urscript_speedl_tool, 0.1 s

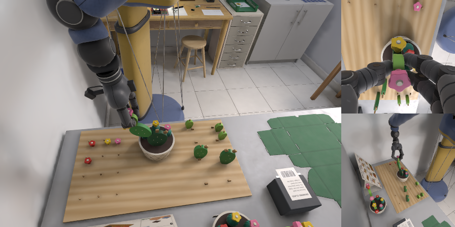R -107 484 405, 17 98 8, -14 -6 99, 10, tips 0 -17 175, 15 15 177, -15 15 178. Base. Camera 740, 3 75 66, 100 -4 0

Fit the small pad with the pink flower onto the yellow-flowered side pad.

speedl(in_tool([0.000, 0.000, 0.000, 0.00, 0.00, 0.00]), a=5)
rq_move(255)
set_thumb([0.000, 0.000, 0.000])
set_index([0.000, 0.000, 0.000])
set_middle([0.000, 0.000, 0.000])
set_base([0.000, 0.000, 0.00])
